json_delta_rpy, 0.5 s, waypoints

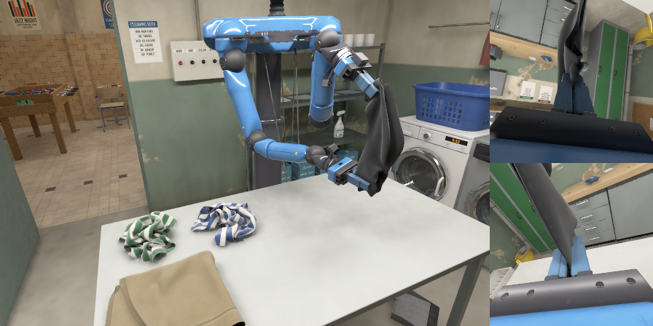R 682 106 1051, 90 40 -14, 37 -90 -22, 8. L 662 96 1336, 74 33 -59, -41 91 0, 7. Base. Camera 1395 -415 1476, -91 16 -39, 19 98 -3

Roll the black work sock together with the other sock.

{"right": {"position": {"x": 0.4, "y": -0.7, "z": 0.2}, "rotation": {"roll": 34.7, "pitch": 16.0, "yaw": -0.6}, "grip": 0.00}, "left": {"position": {"x": -8.7, "y": -11.0, "z": -2.2}, "rotation": {"roll": -0.5, "pitch": 1.4, "yaw": -0.1}, "grip": 0.05}, "base": {"forward": 0.0, "left": 0.1, "turn_left": 0.0}}
